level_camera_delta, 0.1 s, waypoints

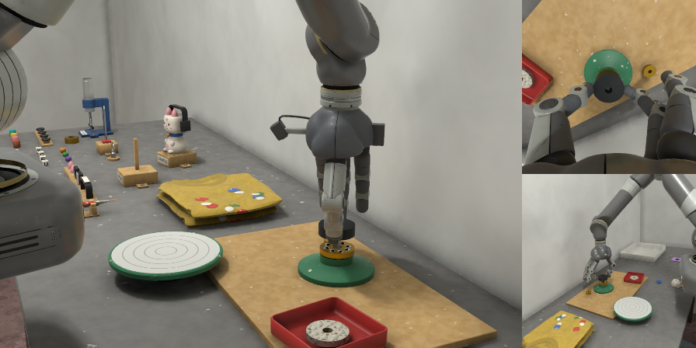R 114 356 975, 0 100 1, 22 0 97, 50, tips 0 -38 176, 30 95 176, 0 35 178, -30 94 176. Camera 453, 0 28 96, 100 1 0

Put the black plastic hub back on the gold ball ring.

R500508499500500500485t500510498i500500500m500484496r500500500
